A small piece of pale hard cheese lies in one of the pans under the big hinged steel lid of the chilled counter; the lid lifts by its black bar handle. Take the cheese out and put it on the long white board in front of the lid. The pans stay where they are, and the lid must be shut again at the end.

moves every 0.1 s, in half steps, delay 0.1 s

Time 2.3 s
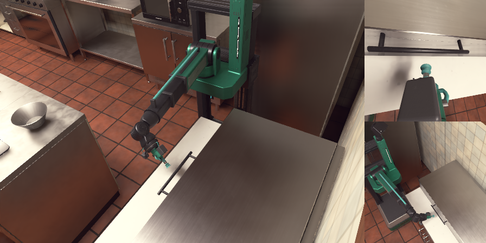C544 R465735428558554439453461421040e449709480

R497502499
R500500500500500500500
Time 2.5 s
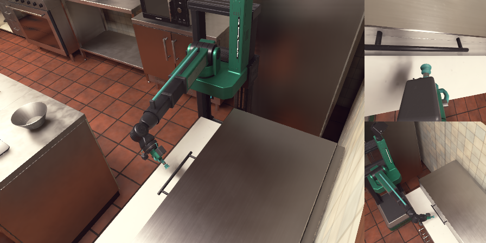C544 R465735428558553438453461421040e448710480

hold
R508508493499500498500
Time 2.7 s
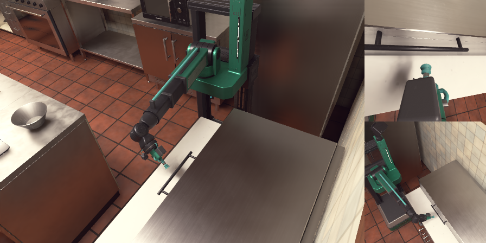C544 R465735428558553438453461421040e448710480

R517522481500500496500
R528530468499502494500
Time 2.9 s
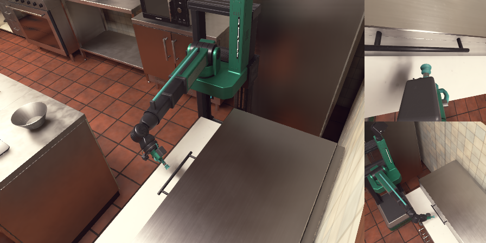C544 R466736427559552438452461421040e448711479

R534530462
R537516463496500497500
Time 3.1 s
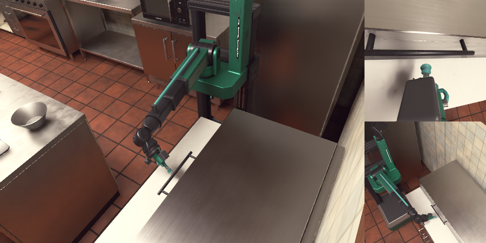C544 R469740423559551438451462422040e450714477

R531496469496498500500
R522474478496496505500
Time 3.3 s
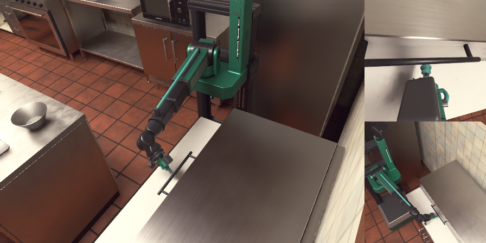C544 R472741420560550437451461422040e453717474

R513456490498496508500
R509436495497494511500
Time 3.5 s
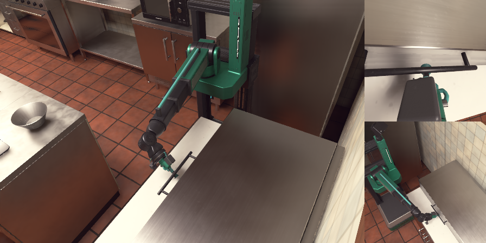C544 R474738418560551438453459422040e455715471

R509414495494492515500
R514394492494490517500
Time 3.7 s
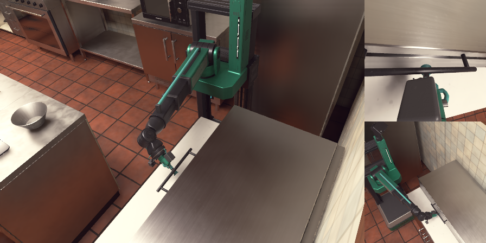C544 R475731417559552438456456422040e456709471

R517388490494488517500
R524384486494488517500
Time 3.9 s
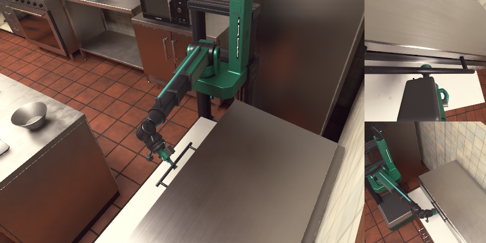C544 R476720417558554439462452421040e457700470

R528382484495488519500
R532384480495488519500
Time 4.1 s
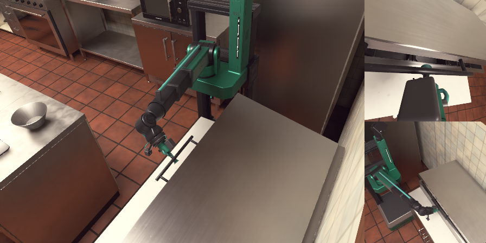C544 R478709415557556440468448421040e459689468

R536388478495488519500
R541392475495488516500
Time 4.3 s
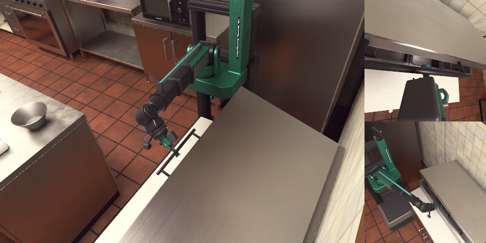C544 R481697413556559442476445420040e462677465

R543390471495488516500
R547396469497488515500
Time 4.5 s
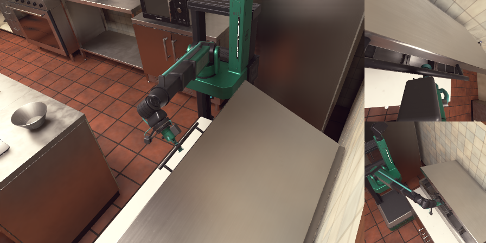C544 R485687411554562443482442420040e465667462

R550398467497488515500
R557400463497488515500
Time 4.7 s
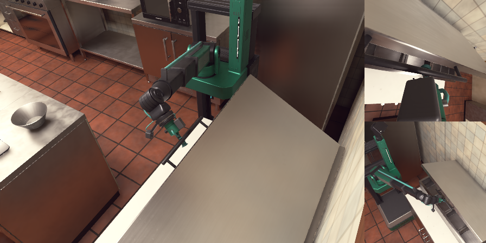C544 R490676407553564445489440420040e469657458

R560404459497490515500
R563408457497490515500
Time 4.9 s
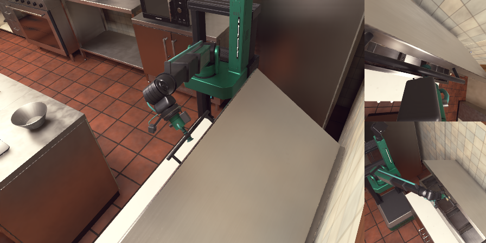C544 R495666404552566446495439421040e474646453

R565412456499490514500
R570414454499488514500
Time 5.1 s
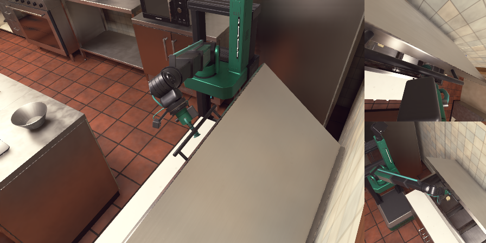C544 R501657399550569447501438421040e480637448

R574420452498490513500
R576422448498490513500
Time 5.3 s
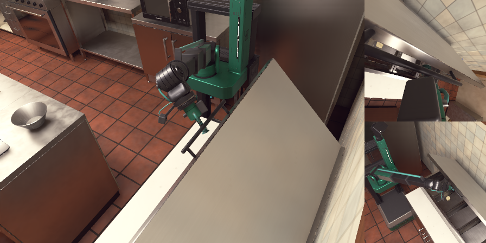C544 R508649395549571449507438421040e487628443

R580428446501490513500
R581434445501490513500
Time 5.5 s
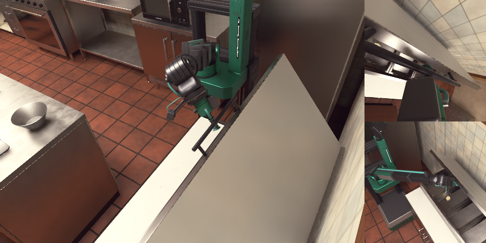C544 R516641389547573450513438422040e494620437

R585438443501492511500
R585446443501492511500
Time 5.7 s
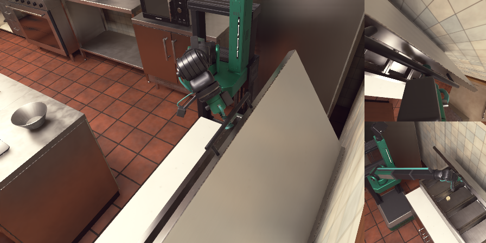C544 R524634384545575452518440422040e502612430

R588448441501492511500
R588454441501492511500
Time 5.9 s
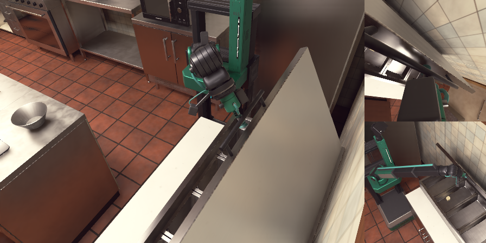C544 R533629378544577454522441423040e510606424

R581464445500492509500
R568472454500494509500
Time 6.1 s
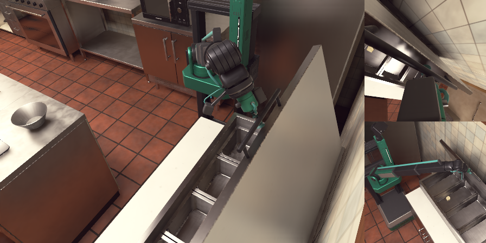C544 R542624372543579456527442423040e518600417

R550482467501496506500
R530488481
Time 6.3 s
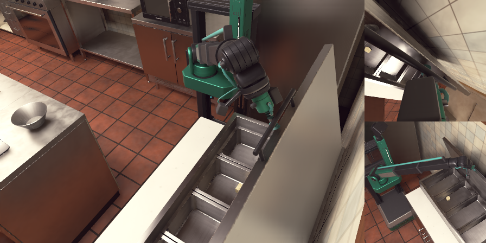C544 R548622368541580457530443423040e526596411

R511496491
hold
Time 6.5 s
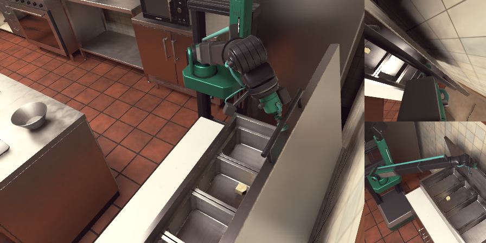C544 R551621366541580457531444423040e529594408

hold
hold
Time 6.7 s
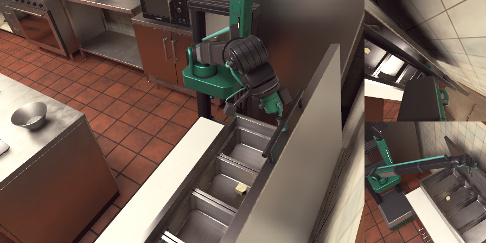C544 R551621366541580457531443423040e530594408

hold
hold
